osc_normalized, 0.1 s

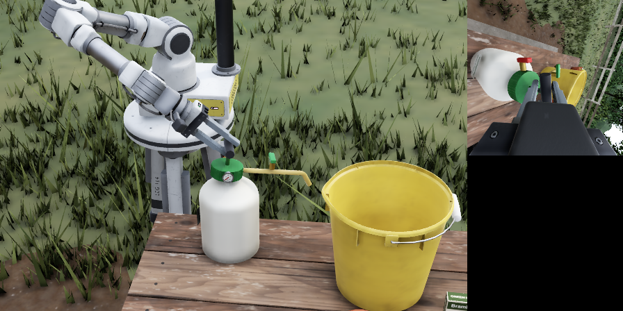R 428 224 988, -8 74 -67, -7 66 74, 28. Camera 1863 456 1888, -83 -13 -54, -14 99 -3

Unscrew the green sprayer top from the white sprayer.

[-0.001, 0.000, -0.004, 0.000, 0.000, 0.000, 1.00]
